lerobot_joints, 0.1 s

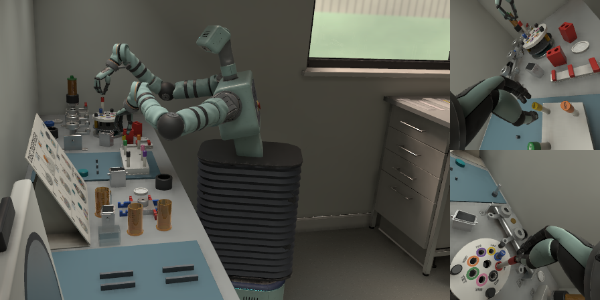R joints 86 22 -8 71 85 -121 36, 673 -79 194, 0 0 -100, 77 64 0, 0, tips 12 34 104, 18 44 104, 4 43 103. L joints 61 81 -31 128 99 -81 56, 494 213 115, 0 0 -100, -86 50 0, 26, tips 12 -20 104, 20 -58 105, 6 -58 105. Torso joints 140. Base. Camera -24 2100 713, 5 -95 -32, -99 -8 6
{"right_j1.pos": 86.2, "right_j2.pos": 22.0, "right_j3.pos": -8.2, "right_j4.pos": 71.4, "right_j5.pos": 84.6, "right_j6.pos": -121.2, "right_j7.pos": 35.8, "right_grip.pos": 0, "right_thumb_x.pos": 12.4, "right_thumb_y.pos": 33.8, "right_thumb_z.pos": 104.0, "right_index_x.pos": 17.5, "right_index_y.pos": 43.6, "right_index_z.pos": 104.3, "right_middle_x.pos": 3.9, "right_middle_y.pos": 43.4, "right_middle_z.pos": 103.4, "left_j1.pos": 61.2, "left_j2.pos": 81.1, "left_j3.pos": -31.4, "left_j4.pos": 128.0, "left_j5.pos": 98.9, "left_j6.pos": -81.3, "left_j7.pos": 55.9, "left_grip.pos": 32, "left_thumb_x.pos": 12.2, "left_thumb_y.pos": -19.6, "left_thumb_z.pos": 104.5, "left_index_x.pos": 20.0, "left_index_y.pos": -58.1, "left_index_z.pos": 105.0, "left_middle_x.pos": 5.8, "left_middle_y.pos": -58.4, "left_middle_z.pos": 104.8, "t1.pos": 140.0, "forward.pos": 0.0, "left.pos": 0.0, "turn_left.pos": 0.0}

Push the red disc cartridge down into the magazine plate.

{"right_j1.pos": 86.1, "right_j2.pos": 22.1, "right_j3.pos": -8.1, "right_j4.pos": 71.5, "right_j5.pos": 84.7, "right_j6.pos": -121.2, "right_j7.pos": 35.7, "right_grip.pos": 0, "right_thumb_x.pos": 12.8, "right_thumb_y.pos": 34.8, "right_thumb_z.pos": 103.7, "right_index_x.pos": 17.1, "right_index_y.pos": 42.7, "right_index_z.pos": 103.9, "right_middle_x.pos": 3.8, "right_middle_y.pos": 42.8, "right_middle_z.pos": 103.8, "left_j1.pos": 61.6, "left_j2.pos": 80.8, "left_j3.pos": -31.7, "left_j4.pos": 127.8, "left_j5.pos": 98.9, "left_j6.pos": -81.6, "left_j7.pos": 56.2, "left_grip.pos": 33, "left_thumb_x.pos": 12.3, "left_thumb_y.pos": -19.4, "left_thumb_z.pos": 104.5, "left_index_x.pos": 20.0, "left_index_y.pos": -58.2, "left_index_z.pos": 105.0, "left_middle_x.pos": 5.8, "left_middle_y.pos": -58.0, "left_middle_z.pos": 104.8, "t1.pos": 139.9, "forward.pos": 0.0, "left.pos": 0.0, "turn_left.pos": 0.0}
